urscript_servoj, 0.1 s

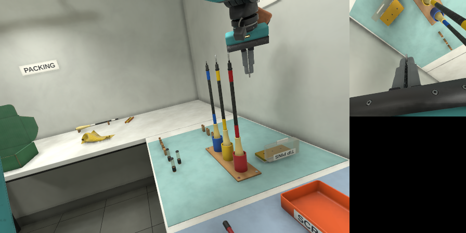R joints -19 5 88 9 71 -34, 728 257 1030, 22 22 -95, -77 64 -3, 3. Base. Camera 293 -201 1092, 31 91 -28, 91 -37 -20
servoj([-0.3248, 0.0913, 1.5291, 0.1486, 1.2389, -0.5886])
rq_move(248)
set_base([0.000, 0.000, 0.0000])

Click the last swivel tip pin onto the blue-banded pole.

servoj([-0.3912, 0.0586, 1.4615, 0.0864, 1.2983, -0.3174])
rq_move(255)
set_base([0.000, 0.000, 0.0001])
